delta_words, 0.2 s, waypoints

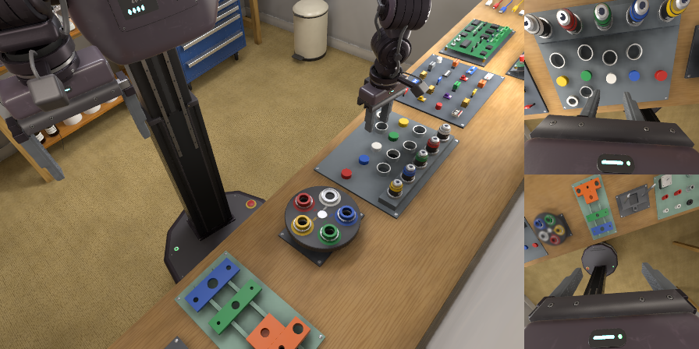R -249 323 337, 0 100 0, -83 0 -55, 110. L 224 636 686, 0 100 0, -82 0 -57, 42. Base. Camera 1581, -8 76 64, 99 10 0

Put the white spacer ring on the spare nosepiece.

R right 0 tipaway 0 L right 20 away 46 tipaway 0 B500500500
